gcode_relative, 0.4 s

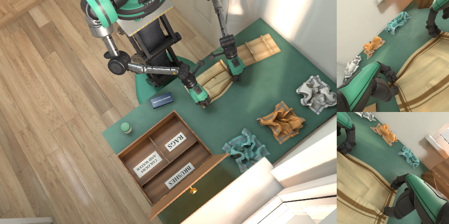R 496 -20 821, -3 0 -100, 99 12 -3, 56, tips 15 11 124, 24 82 125, 6 82 125, -10 40 66, -21 39 60. L 495 191 815, -4 1 -100, -99 12 4, 16, tips 16 -34 123, 24 -64 124, 6 -65 124, -10 -42 58, -21 -41 52. Base. Camera 946 -360 2203, -34 11 -93, 59 80 -12

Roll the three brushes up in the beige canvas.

T1 G91 G1 X1.9 Y0.0 Z-3.2 A0.0 B0.0 C0.0 S55.9
T2 G91 G1 X3.7 Y-0.7 Z-0.2 A0.0 B0.0 C0.0 S11.6
T2 M100 (thumb) 0.1 -1.0 0.0
T2 M100 (index) -0.1 2.3 -0.3
T2 M100 (middle) -0.1 2.2 -0.2
